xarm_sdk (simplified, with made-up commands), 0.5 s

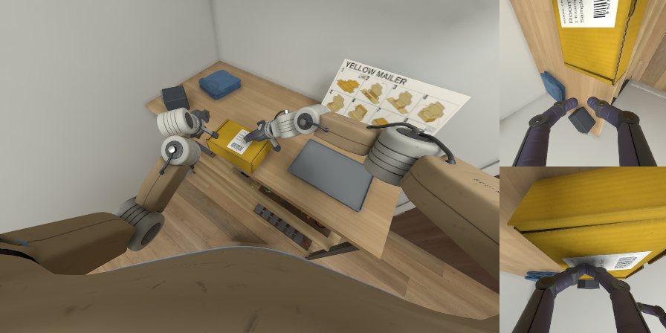R 564 50 87, 44 55 -71, -78 63 0, 0, tips 0 -3 144, 0 7 146. L 551 219 148, 72 2 -69, -65 36 -67, 14, tips 0 15 146, 0 -15 146. Base. Head 5 57. Camera 86 7 602, 54 5 -84, 8 -100 0
right.set_servo_cartesian([563.7, 50.3, 86.8, 179.6, 44.7, -129.2])
right.set_gripper_position(0)
right.move_thumb(0.0, -2.6, 144.3)
right.move_index(0.0, 7.4, 146.0)
left.set_servo_cartesian([551.4, 218.8, 148.1, -135.9, 16.2, -104.2])
left.set_gripper_position(93)
left.move_thumb(0.0, 15.4, 146.1)
left.move_index(0.0, -14.9, 146.2)
base.move(0.0, 0.0, 0.0)
head.move(4.9, 57.4)

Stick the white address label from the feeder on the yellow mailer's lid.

right.set_servo_cartesian([569.4, 43.9, 95.2, 179.8, 44.1, -129.2])
right.move_thumb(0.0, 16.1, 133.6)
right.move_index(0.0, -22.8, 127.1)
left.set_servo_cartesian([551.8, 218.5, 147.9, -135.9, 16.3, -104.2])
left.set_gripper_position(92)
left.move_thumb(0.0, 15.6, 145.3)
left.move_index(0.0, -15.7, 145.7)
base.move(0.0, -0.1, 0.0)
